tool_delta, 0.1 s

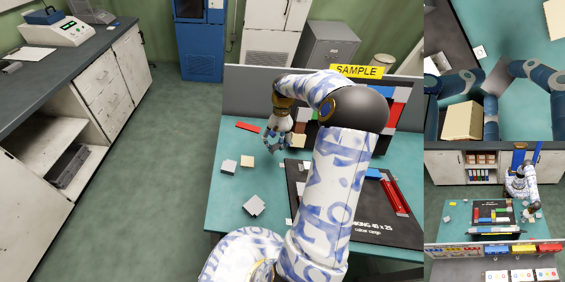R 266 591 491, 12 97 -19, -47 22 85, 34, tips 0 -20 144, 27 10 146, -26 10 146. Base. Camera 1553, 0 76 65, 100 0 0

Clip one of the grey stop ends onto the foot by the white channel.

R482468508501493469485t500499500i488498496m513498496 B500500500
